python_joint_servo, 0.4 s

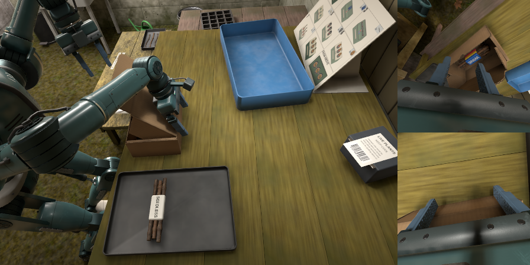R joints 114 14 -114 76 -80 72 68, 585 -62 931, 32 -5 -94, -16 -99 0, 110. L joints 141 38 -104 115 125 -75 8, 363 73 1075, 22 -23 -95, 90 42 11, 50. Torso joints 280. Base. Camera 583 -596 1515, 5 62 -78, 98 -18 -8
right.servo_j([1.994, 0.237, -1.994, 1.324, -1.401, 1.250, 1.191])
right.gripper.move(0.110)
left.servo_j([2.467, 0.656, -1.816, 2.006, 2.188, -1.303, 0.134])
left.gripper.move(0.050)
torso.move(0.280)
base.move(0.000, 0.000, 0.000)

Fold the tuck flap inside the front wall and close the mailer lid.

right.servo_j([1.995, 0.239, -1.996, 1.332, -1.408, 1.243, 1.196])
left.servo_j([2.383, 0.507, -1.745, 1.820, 2.289, -1.477, -0.135])
